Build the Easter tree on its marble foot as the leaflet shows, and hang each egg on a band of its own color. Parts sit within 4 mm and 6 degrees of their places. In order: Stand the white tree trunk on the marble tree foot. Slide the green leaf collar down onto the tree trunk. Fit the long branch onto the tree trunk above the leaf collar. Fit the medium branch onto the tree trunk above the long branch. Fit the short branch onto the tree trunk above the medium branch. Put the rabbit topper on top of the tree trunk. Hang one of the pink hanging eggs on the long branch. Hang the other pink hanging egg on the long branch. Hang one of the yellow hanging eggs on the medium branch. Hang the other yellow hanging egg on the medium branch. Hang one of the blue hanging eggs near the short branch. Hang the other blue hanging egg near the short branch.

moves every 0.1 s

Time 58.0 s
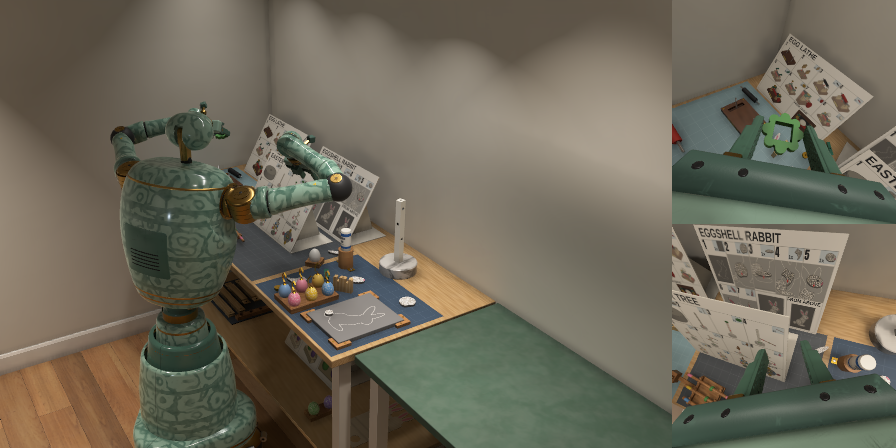C526 R478769910530580552586500450046e504742823 L382765999534554577593492464055e297745957

B492476485
B490471481
B489466478
L501498498 B487462476
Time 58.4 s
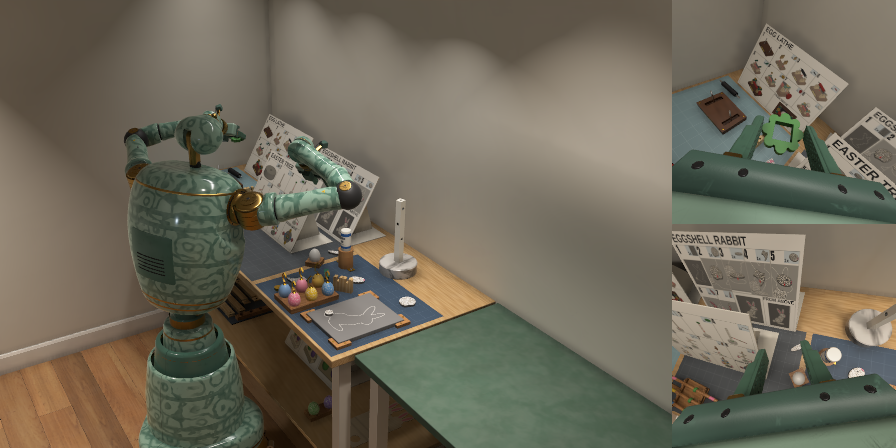C526 R491769892533580550583500445046e512742805 L403765999539554575591492459055e313745950

B486459473
B485455471
B483452469
B482450467
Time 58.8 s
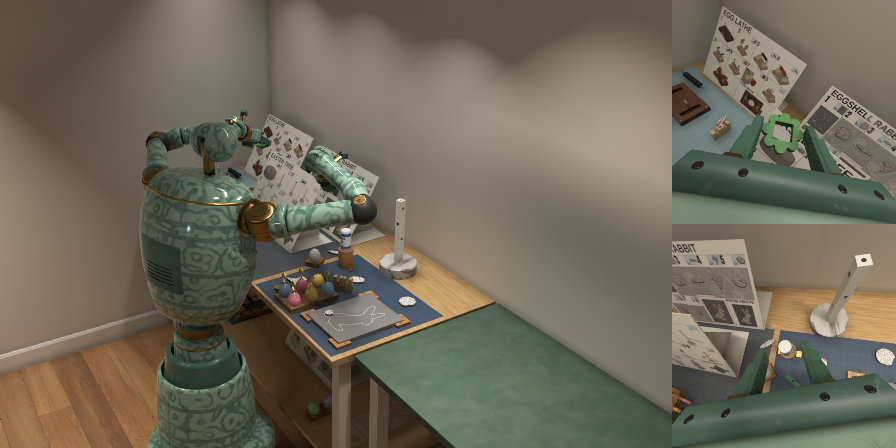C526 R510769864537580547578500438046e522742776 L432765992545554571587492451055e337745938

B482448466
B482447466
B481446465
B481446465
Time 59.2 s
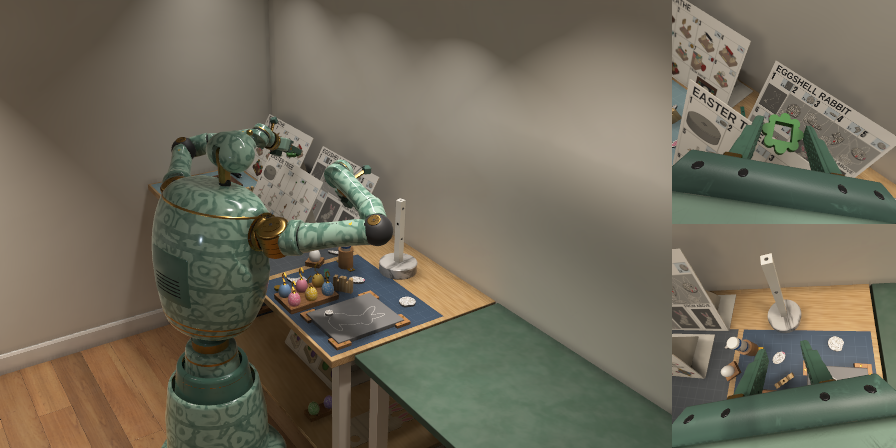C526 R528769829542580543571500430046e530742740 L464765965552554566581493442055e364745921

L499499499500500499500 B482447465
B482448466
B483450468
B483452469
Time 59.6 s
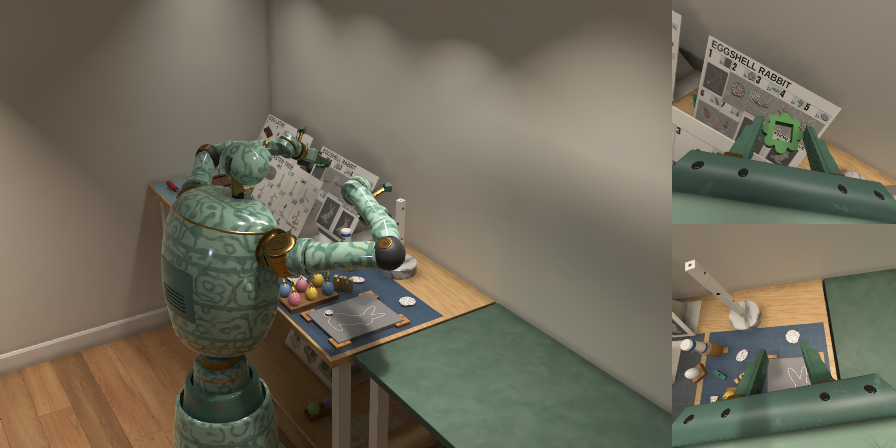C526 R542769793546580538563500423046e536742704 L493765935559553560574492434055e388745902

B484455470
B486458473
B487462476
B488466478
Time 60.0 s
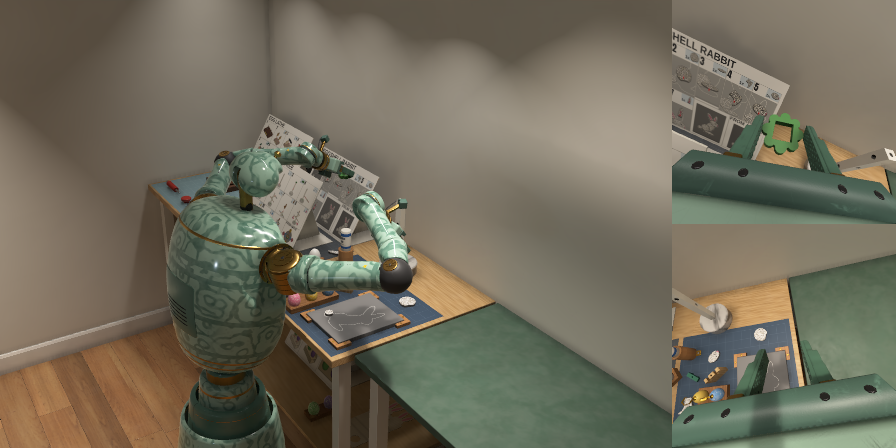C526 R551769763549580534557500418046e537742675 L514765908564553555569492428055e407745885

B490470480
B492475484
B494480488
B496486491
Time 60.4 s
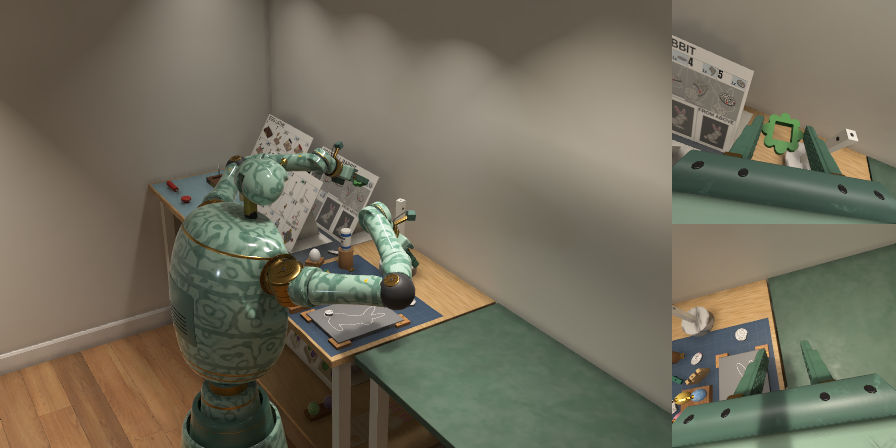C526 R555769746551580532553501415046e536742658 L524765892567553552565492425055e417745873

B497492494
hold
hold
hold
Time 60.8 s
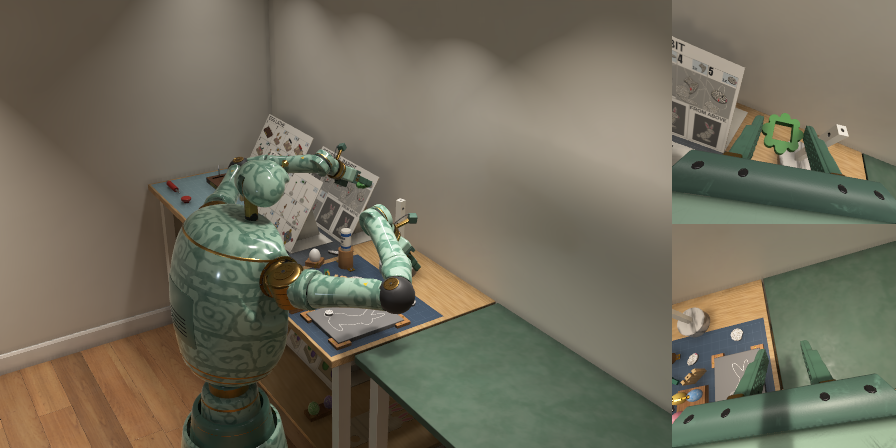C526 R555769741551580531551500414046e536742654 L527765888568553551564492424055e419745871

hold
hold
hold
hold
